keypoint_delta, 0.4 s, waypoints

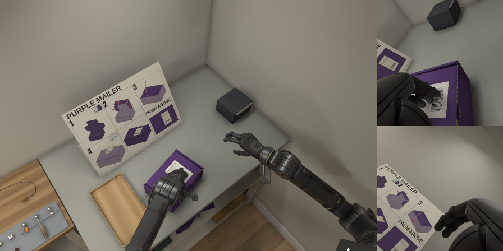R 172 905 523, -58 69 43, -55 -72 42, 50, tips 13 8 104, 20 70 105, 5 70 105, -9 34 55, -18 33 50. L 2 1008 406, 13 99 -6, -12 -5 -99, 81, tips 13 11 103, 18 -88 105, 3 -89 105, -11 -90 102, -24 -88 85. Base. Camera 1101, 2 83 56, 100 -2 0

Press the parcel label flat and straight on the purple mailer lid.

R502498503498498501503505497t500500500i500500500m500500500r500500500l500500500 L480478471515506520498494513t500500500i500499500m499500500r500500500l500501500 B500500500
